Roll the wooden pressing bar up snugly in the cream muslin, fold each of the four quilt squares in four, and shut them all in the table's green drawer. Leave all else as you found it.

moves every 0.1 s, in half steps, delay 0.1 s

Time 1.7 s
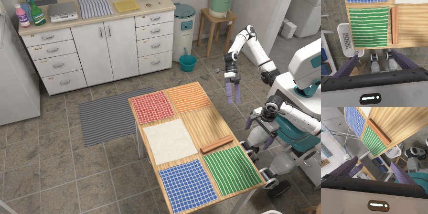C548 R601748487504553415572557540128e640712606 L619758432500600500458500591128e681703391

R438398488434564426500e520554540
R426402506430562418500e514560536
R416416522428558410500
R410434534428552404500
R408462540428546398500
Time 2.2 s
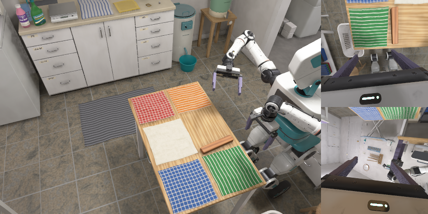C548 R581724489471501404594484471128e644729615 L619758432500600500459500591128e681703391

R416492538430538394500
R432524526434530392500
R450550506440522392500
R472570482450516396500
R490584468462512402500e446566474
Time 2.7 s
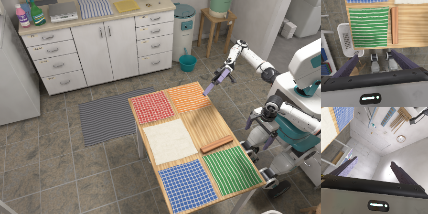C548 R565731493441495419522403489128e636749615 L619758432500600500458500591128e681703391

R502592462476510410500e448544468
R508594466490512424500e450524466
R504596478504512436500e456512468
R494592496516514446500e460500470
R486584516526514456500e466490472
